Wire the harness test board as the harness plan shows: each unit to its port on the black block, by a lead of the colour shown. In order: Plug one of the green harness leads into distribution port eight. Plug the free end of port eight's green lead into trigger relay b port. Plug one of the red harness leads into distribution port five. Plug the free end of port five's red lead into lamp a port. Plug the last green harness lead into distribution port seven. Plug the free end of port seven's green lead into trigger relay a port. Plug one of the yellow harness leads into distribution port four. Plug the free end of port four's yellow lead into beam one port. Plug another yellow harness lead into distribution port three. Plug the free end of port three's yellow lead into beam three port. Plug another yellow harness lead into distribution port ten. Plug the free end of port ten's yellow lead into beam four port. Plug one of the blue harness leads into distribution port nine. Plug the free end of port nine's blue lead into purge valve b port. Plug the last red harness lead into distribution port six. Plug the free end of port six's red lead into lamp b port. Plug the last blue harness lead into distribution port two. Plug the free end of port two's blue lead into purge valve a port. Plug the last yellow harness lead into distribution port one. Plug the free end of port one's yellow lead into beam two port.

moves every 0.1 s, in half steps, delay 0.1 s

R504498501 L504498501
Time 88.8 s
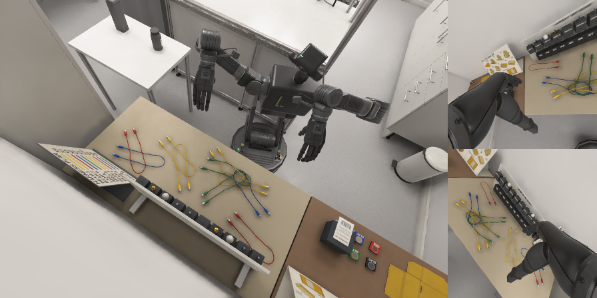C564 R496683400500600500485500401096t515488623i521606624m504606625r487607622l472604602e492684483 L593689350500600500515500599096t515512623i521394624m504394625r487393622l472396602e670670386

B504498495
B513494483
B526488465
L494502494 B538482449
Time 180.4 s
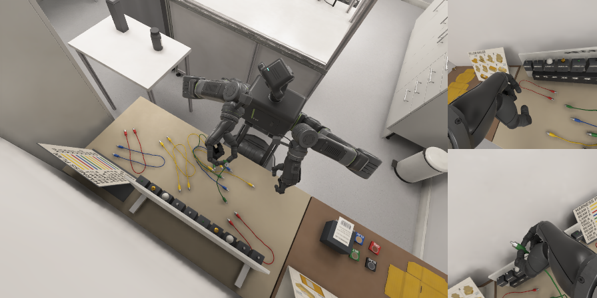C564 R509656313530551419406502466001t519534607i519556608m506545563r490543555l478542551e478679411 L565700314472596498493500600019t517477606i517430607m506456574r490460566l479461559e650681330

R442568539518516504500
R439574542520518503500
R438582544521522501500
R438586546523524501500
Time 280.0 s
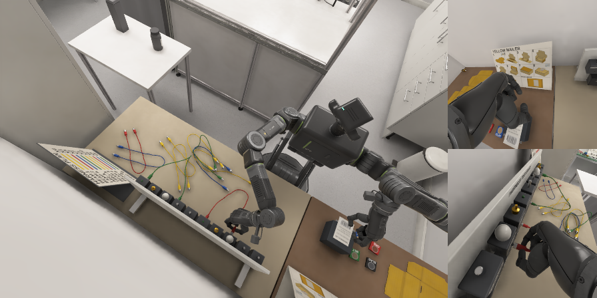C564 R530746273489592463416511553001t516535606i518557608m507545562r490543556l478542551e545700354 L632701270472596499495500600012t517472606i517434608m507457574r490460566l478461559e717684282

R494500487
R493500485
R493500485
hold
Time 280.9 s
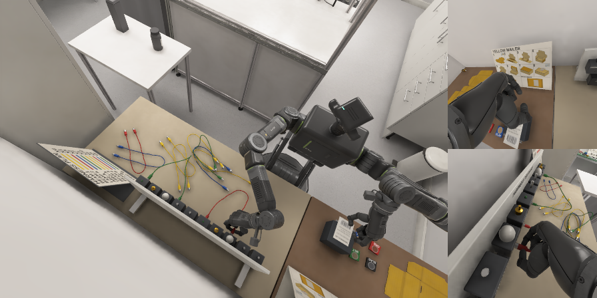C564 R529746271488592463416511553001t515535605i518558608m507545562r490543556l478542551e546701353 L633701270472596499495500600012t517472606i517434608m507457574r490460566l478461559e717684282

R499498502i500501500
R501498504t500498500i500502500
R502500507t500497500
R505496510t500497501i500502500
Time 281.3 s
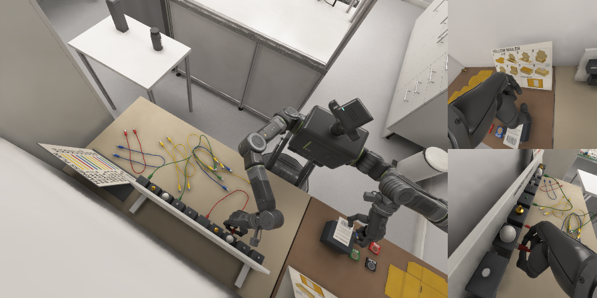C564 R529746271489592463416511553004t515533605i518560609m507545562r490543556l478542551e545701354 L632701269472596499495500600012t517472606i517434608m507457574r490460566l478461559e717684282

R512478521500496500500t501493500i499508499m500499504r500498504l500499502
R521460537499492502500t502495501m500499506l501497503
R532456566499484502500t502498500i499504499m500500506r500498507l500498505
R537466589497478501500t501500501m500500506r500500504l500499503
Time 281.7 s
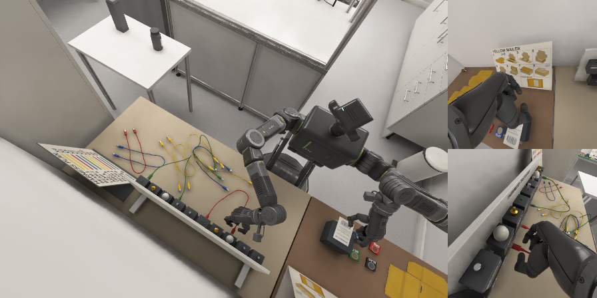C564 R532741277489592462413510549013t517527606i517567608m507544568r490541560l479539555e542697360 L633701269472596499495500600012t517472606i517434608m507457574r490460566l478461559e717684282

R520486602497468503500i500499500m500500506r500500504l500500502
R497504601495462502500l501500502
R478518594495460502500r500500502
R469522589496458501500r500500502l500500502
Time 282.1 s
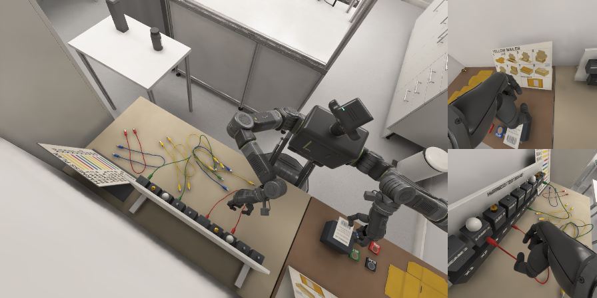C564 R534740295497590457404510528012t517527607i517566608m507544574r490541564l479539558e529697381 L632701269472596499495500600012t517472606i517434608m507457574r490460566l478461559e717684282

R462524584496458501500l500500502
R459526581495458502500r500499501
R460528579495460502500
R460528579495458502500
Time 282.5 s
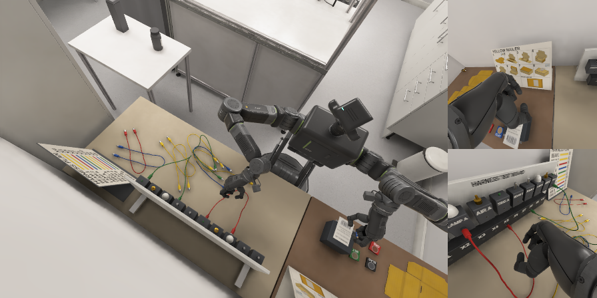C564 R527745311508589455400509500012t517528607i517566608m507544574r490540566l479539559e521705407 L632701270472596499495500600012t517472606i517434608m507457574r490460566l478461559e717684282

R460526579493458502500
R460526579493458502500
R461526577493460502500
R461526577495460502500
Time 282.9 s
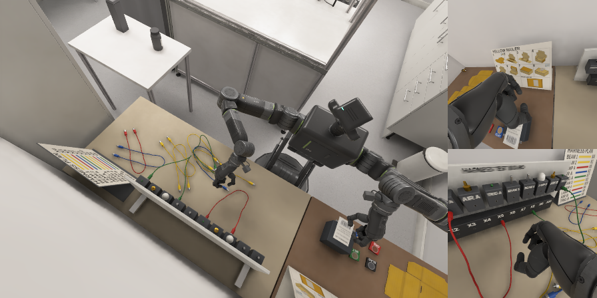C564 R519751325519587455404507473012t517528607i517566608m507544574r490540566l479539560e523717432 L632701270472596499495500600012t517472606i517434608m507457574r490460566l478461559e717684282

R461526577495458502500
R461526577495458502500
R462530574494458504500
R466534569492458504500
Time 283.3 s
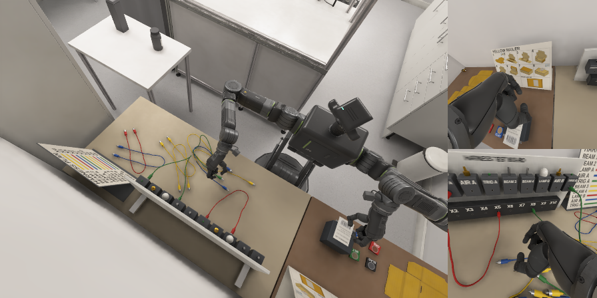C564 R512756340530586458415504448012t517528607i517566608m507544574r490540566l479539560e530725451 L632701270472596499495500600012t517472606i517434608m507457574r490460566l478461559e717684282

R476546557492460504500e534528548
R485556543493462502500e525522532
R502558520497472501500e511514510
R511548499497482501500
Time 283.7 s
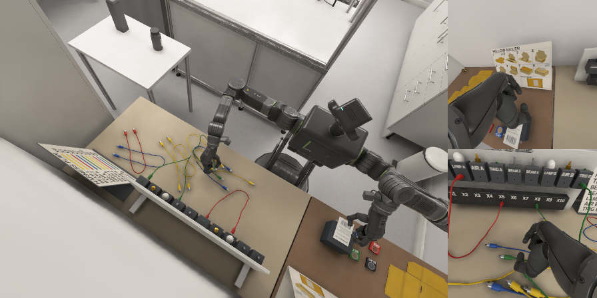C564 R508766349538585463429501429012t517528607i517566608m507544574r490540566l479539560e535730458 L632701270472596499495500600012t517472606i517434608m507457574r490460566l478461559e717684282

R513530492
R508514494
hold
hold
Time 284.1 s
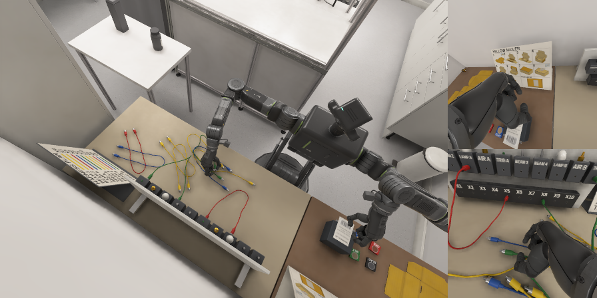C564 R510771348539584464432500427012t517528607i517566608m507544574r490540566l479539560e535729457 L632701270472596499495500600012t517472606i517434608m507457574r490460566l478461559e717684282

R502498501
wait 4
R505496498
hold
hold
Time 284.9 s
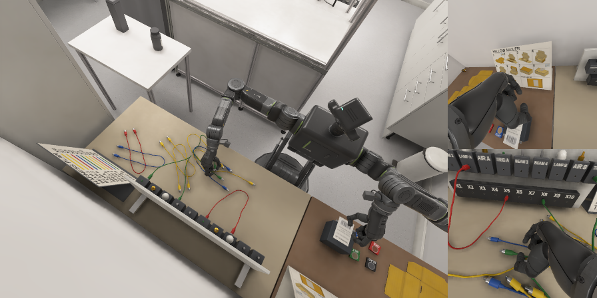C564 R510771347539585464432500427012t517528607i517566608m507544574r490540566l479539560e535729457 L632701270472596499495500600012t517472606i517434608m507457574r490460566l478461559e717684282

hold
R513510492
R523524483
R531536477502500501500
R529538476
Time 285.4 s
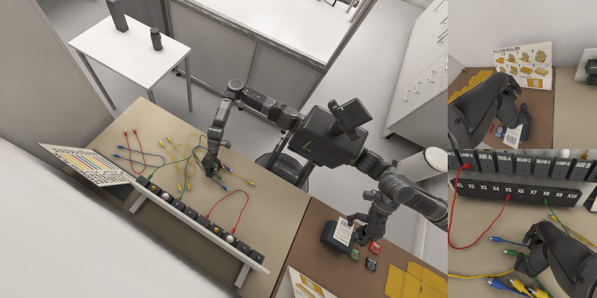C564 R512774345539585464432500427012t517528607i517566608m507544574r490540566l479539560e533729455 L632701270472596499495500600012t517472606i517434608m507457574r490460566l478461559e717684282

R523538483
R517532489
R508520494
hold
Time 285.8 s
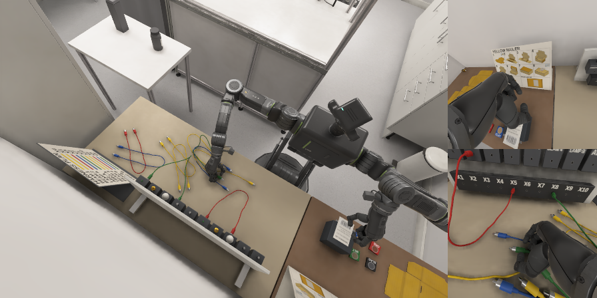C564 R516781342539585464432500427012t517528607i517566608m507544574r490540566l479539560e532728453 L632701270472596499495500600012t517472606i517434608m507457574r490460566l478461559e717684282

hold
hold
Rt501505500i501495500
hold
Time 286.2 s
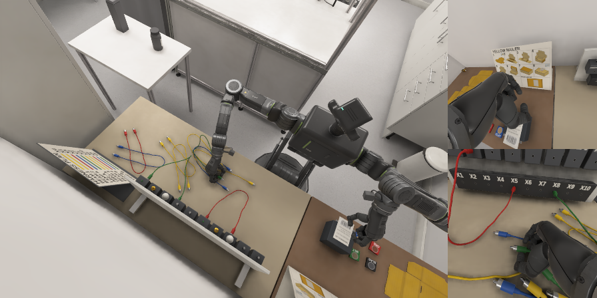C564 R516781342539585464432500427012t517528607i517566608m507544574r490540566l479539559e532728453 L632701270472596499495500600012t517472606i517434608m507457574r490460566l478461559e717684282

Ri501495500
Ri500495500
Ri500495500
Rt500502500i501495500
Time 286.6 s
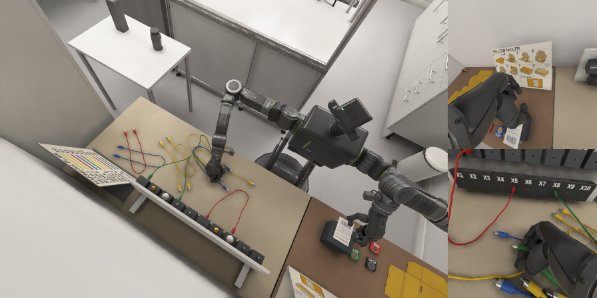C564 R516781342539585464432500427004t518533607i518560608m507544574r490540566l479539559e532728453 L632701270472596499495500600012t517472606i517434608m507457574r490460566l478461559e717684282

Rt500499499i500499499
Rt500508496i501492496m500500499r500500499l500500499
Rt502515491i503486491m500500497r500500497l500500497
Rt502520489i504482489l501500497
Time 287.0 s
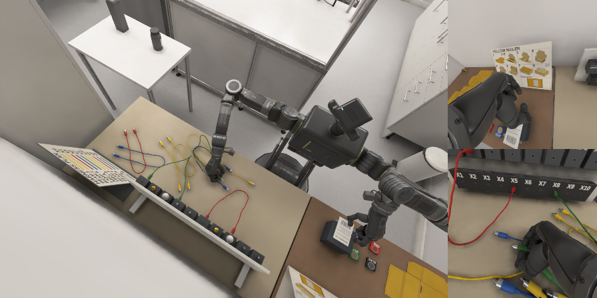C564 R516781342539585464432500427002t518533606i519557607m507544573r490540565l479539559e532728453 L632701270472596499495500600012t517472606i517434608m507457574r490460566l478461559e717684282

R502494501m500500497r500500497
R502486501t502517490i504483490m500500497r500500497l501501498
R503476499t501513493i503487492m500500497l501500498
R503468499t501509495i502490495m500500497r500500497l500500498
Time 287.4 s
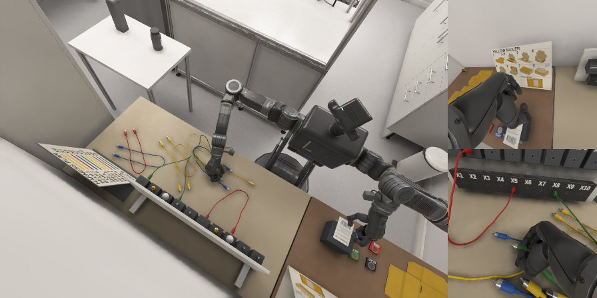C564 R516780342539585464432500427001t518534606i518557608m507544569r490540561l479540556e532728453 L632701270472596499495500600012t517472606i517434608m507457574r490460566l478461559e717684282

R504464499m500500497r500500497l500500498
R504464501m500500497l500500498
R504472501m500500497r500501498l500501498
R502482501
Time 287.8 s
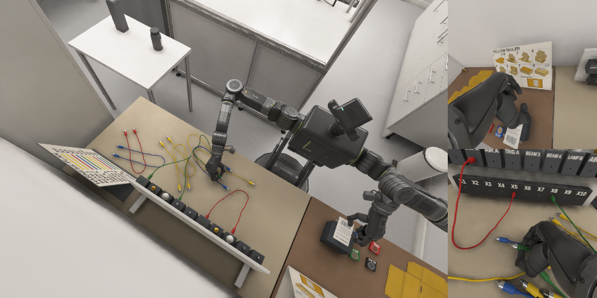C564 R516774342539585464432500427001t518534606i519557608m507544565r491540558l479540553e532728454 L632701270472596499495500600012t517472606i517434608m507457574r490460566l478461559e717684282

R503490499m500501498r499501499l500501499
hold
Rr499501499l500501499
hold
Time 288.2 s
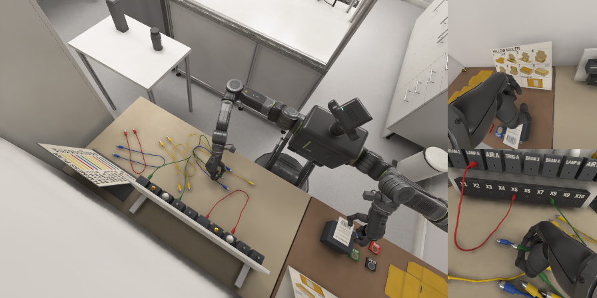C564 R516773342539585464432500427002t518534606i519557608m507545563r490541557l479541552e532728454 L632701270472596499495500600012t517472606i517434608m507457574r490460566l478461559e717684282

hold
R504478512494504498500r500502499
R507454522487510495500
R506422532483514494500e539524547
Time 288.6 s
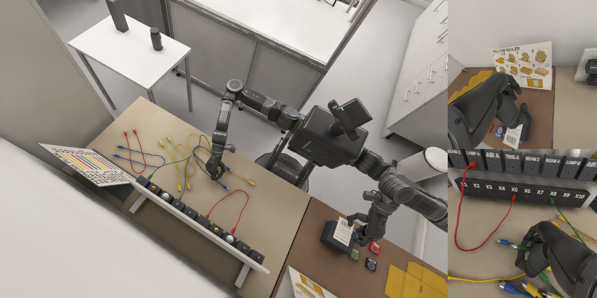C564 R517771343539584462431499428002t518534606i519557608m507545563r490543556l478542551e535729457 L632701269472596499495500600012t517472606i517434608m507457574r490460566l478461559e717684282

R501402534482514496500e534526541
R491386531482512496500e528526531
R488384530485512495500t501511495i502490494e518520517
R485382526487510495500t501513494i503488493
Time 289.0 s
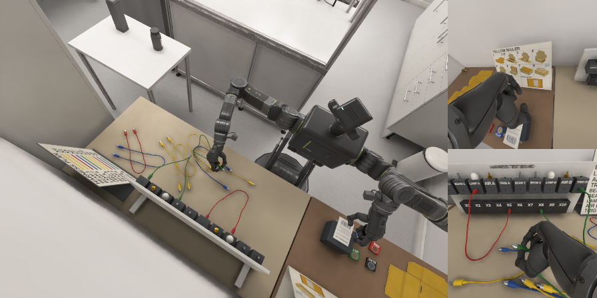C564 R516753349537577449424493435002t518534606i519557608m507545563r490543556l478542551e540733463 L632701270472596499495500600012t517472606i517434608m507457574r490460566l478461559e717684282

R485382526486510497500t501514493i503487492
R485384525486508497500t501515492i503486492
R488382523486510497500
R488380521487510495500t501513493i503488493
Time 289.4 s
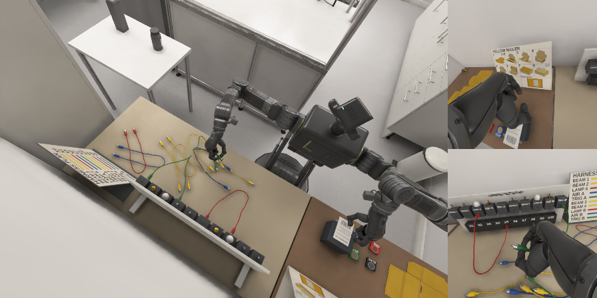C564 R512731353535572440420490441002t518534606i518557608m507545563r490543556l478542551e540733463 L632701270472596499495500600012t517472606i517434608m507457574r490460566l478461559e717684282

R490380518486510497500t501509495i502491495m500500499e480486478
R491380514486510497500e476484473
R495380509485510499500
R498378506484512499500
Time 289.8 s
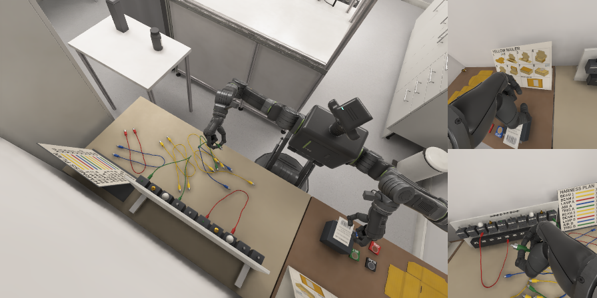C564 R510708356532565431416486448002t518534607i519557608m507545562r490543556l478542551e536730458 L632701270472596499495500600012t517472606i517434608m507457574r490460566l478461559e717684282

R501380503484512499500
R502380501484512499500
R500380500484512499500
R500382500485512499500
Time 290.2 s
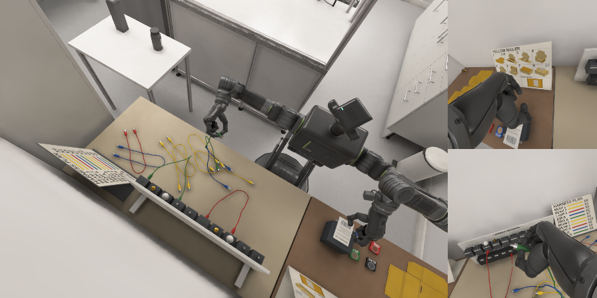C564 R509685357527557423412482456002t518534607i519557608m507545562r490543556l478542551e531723452 L632701270472596498495500600012t517472606i517434608m507457574r490460566l478461559e717684282

R500382500485512499500
R503388499485512501500t501511495i502490494e486448461
R503396499485510501500t501511494
R503404499485510499500i501489493
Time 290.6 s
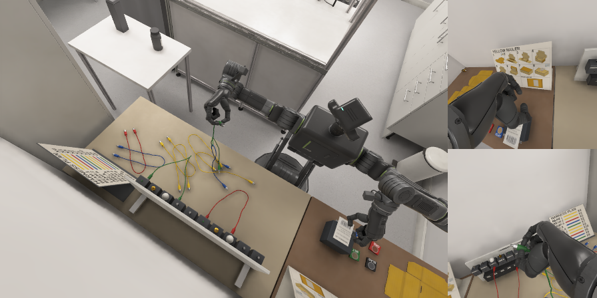C564 R508664356521549416409479465002t518534607i521557608m507545562r490543556l478542551e528713444 L632701270472596499495500600012t517472606i517434608m507457574r490460566l478461559e717684282

R502410501487510500500
R503412499487510500500t501514493i500487492m500500501
R503412499487510500500t502515492i502486491
R503416499487508500500t502517490i503484489
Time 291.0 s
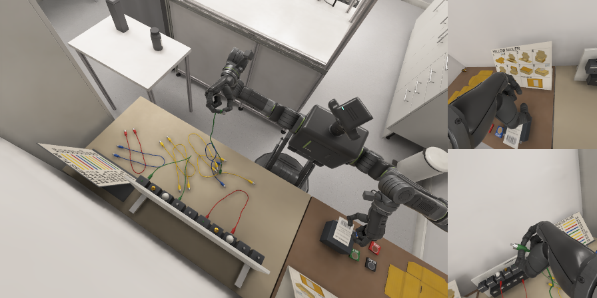C564 R508647356517542411407477472002t518534606i518557608m507545562r490543556l478542551e527704437 L632701270472596499495500600012t517472606i517434608m507457574r490460566l478461559e717684282

R504426499489508501500
R504454499
R504478501t501513493i502487492m500500499
Rt501509496i502491495l500501499
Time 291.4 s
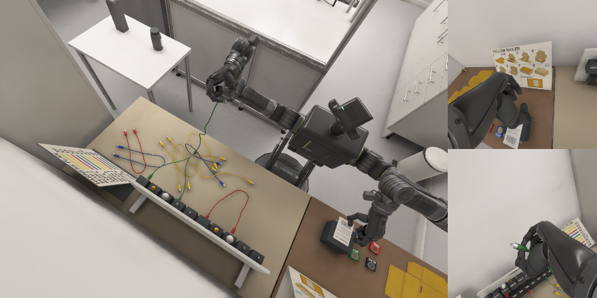C564 R508635356513537408406476477001t518534606i519557608m507545563r490543556l478542551e527698432 L632701270472596499495500600012t517472606i517434608m507457574r490460566l478461559e717684282

hold
Rt501510495
R504498499
hold
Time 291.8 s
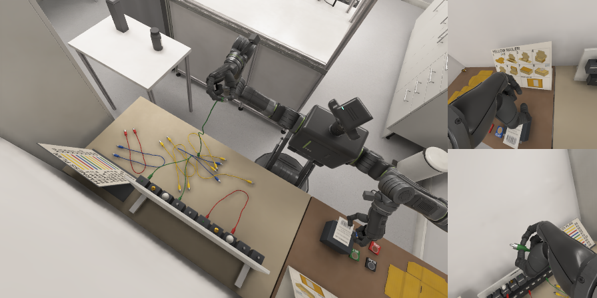C564 R508635356513536408406475477002t518534607i521557608m507545562r490543556l478542550e527698432 L632701270472596499495500600012t517472606i517434608m507457574r490460566l478461559e717684282

hold
hold
hold
hold
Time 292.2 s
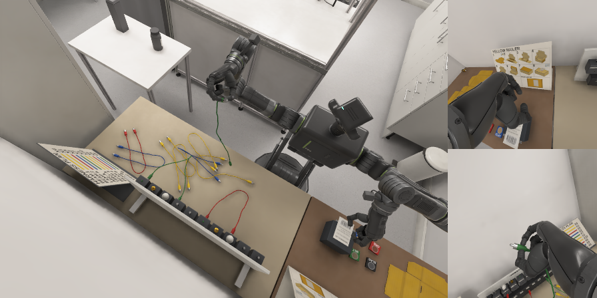C564 R508635356513536408406475477002t518534607i520557608m507545562r490543556l478542550e527698432 L632701270472596499495500600012t517472606i517434608m507457574r490460566l478461559e717684282

hold
hold
hold
hold
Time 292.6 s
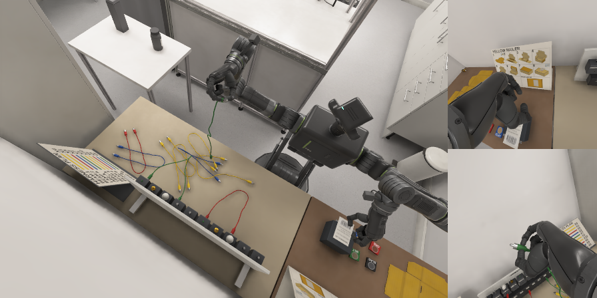C564 R508635356513536408406475477002t518534607i520557608m507545562r490543556l478542550e527698432 L632701270472596499495500600012t517472606i517434608m507457574r490460566l478461559e717684282

hold
hold
hold
hold
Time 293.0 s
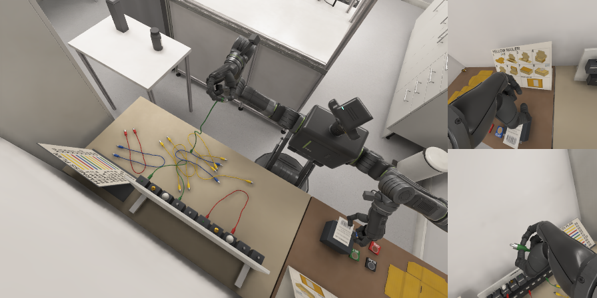C564 R508635356513536408406475477002t518534607i520557608m507545562r490543556l478542550e527698432 L632701270472596499495500600012t517472606i517434608m507457574r490460566l478461559e717684282

hold
Rt502510495l500499501
hold
hold
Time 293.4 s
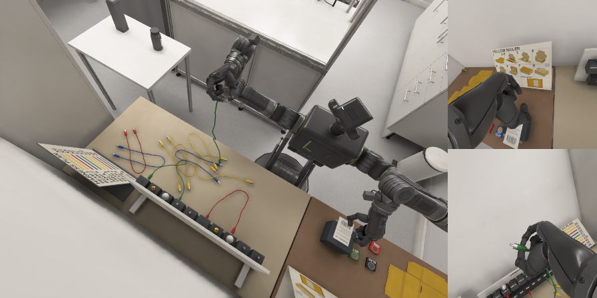C564 R508635356513536408406475477002t518534607i520557608m507545562r490543556l478542551e527698432 L632701270472596499495500600012t517472606i517434608m507457574r490460566l478461559e717684282

hold
hold
hold
hold
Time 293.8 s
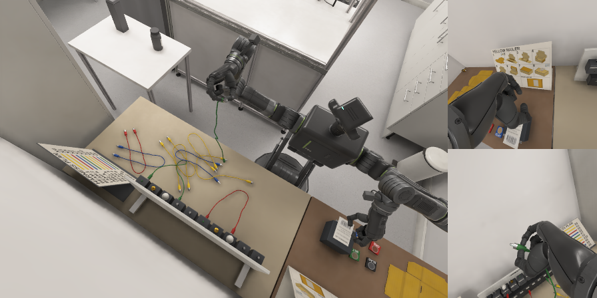C564 R508635356513536408406475477002t519534607i520557608m507545562r490543556l478542551e527698432 L632701270472596499495500600012t517472606i517434608m507457574r490460566l478461559e717684282

Rt502511495i500490494
Rt502511494
Ri501489494
hold
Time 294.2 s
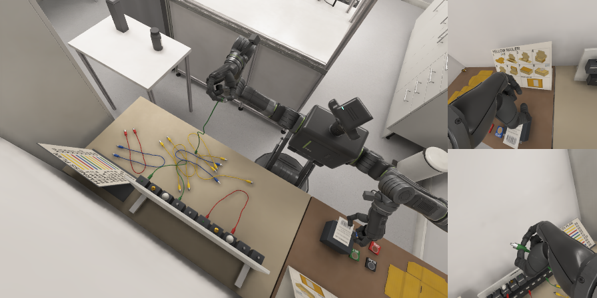C564 R508635356513536408406475477002t520534606i519557608m507545562r490543556l478542551e527698432 L632701270472596499495500600012t517472606i517434608m507457574r490460566l478461559e717684282

Rt501512494i501489493
Ri499488492
hold
Ri502489493
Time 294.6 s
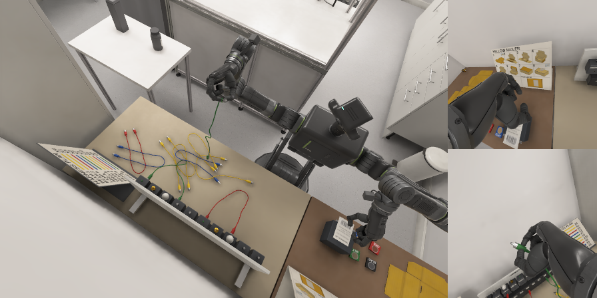C564 R508635356513536408406475477002t520534606i520557609m507545562r490543556l478542551e527698432 L632701270472596499495500600012t517472606i517434608m507457574r490460566l478461559e717684282

hold
hold
hold
hold
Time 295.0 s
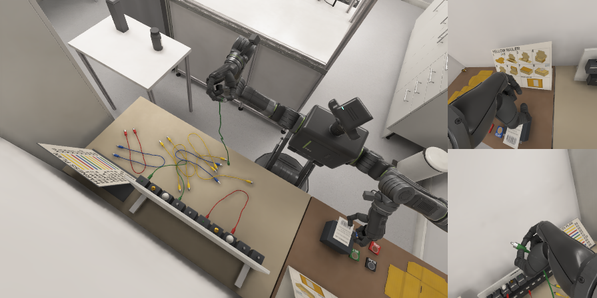C564 R508635356513536408406475477001t520534606i518557608m507545562r490543556l478542551e527698432 L632701270472596499495500600012t517472606i517434608m507457574r490460566l478461559e717684282

hold
Rt501513493i503488492
hold
hold
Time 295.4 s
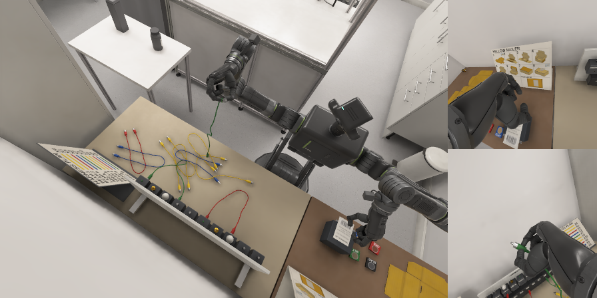C564 R508635356513536408406475477001t520534606i518557608m507545562r490543556l478542551e527698432 L632701270472596499495500600012t517472606i517434608m507457574r490460566l478461559e717684282

hold
hold
hold
hold
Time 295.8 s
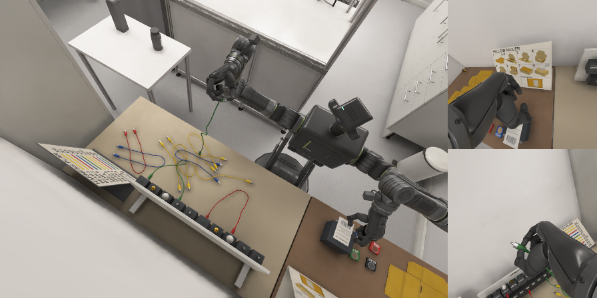C564 R508635356513536408406475477001t520534606i518557608m507545562r490543556l478542551e527698432 L632701270472596499495500600012t517472606i517434608m507457574r490460566l478461559e717684282

hold
hold
hold
hold
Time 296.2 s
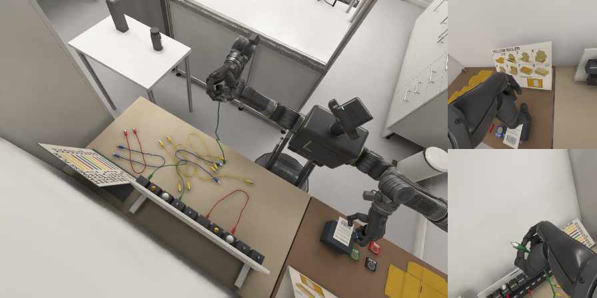C564 R508635356513536408406475477001t520534606i518557608m507545562r490543556l478542551e527698432 L632701270472596499495500600012t517472606i517434608m507457574r490460566l478461559e717684282

hold
hold
hold
hold
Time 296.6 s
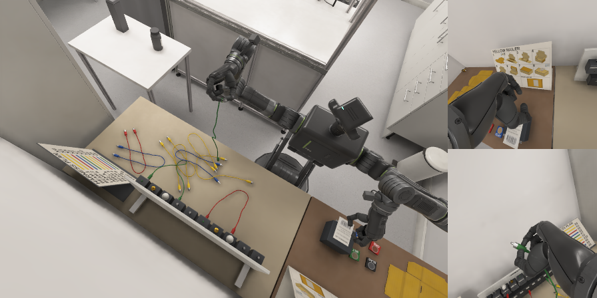C564 R508635356513536408406475477001t520534606i518557608m507545562r490543556l478542551e527698432 L632701270472596499495500600012t517472606i517434608m507457574r490460566l478461559e717684282

hold
hold
hold
hold
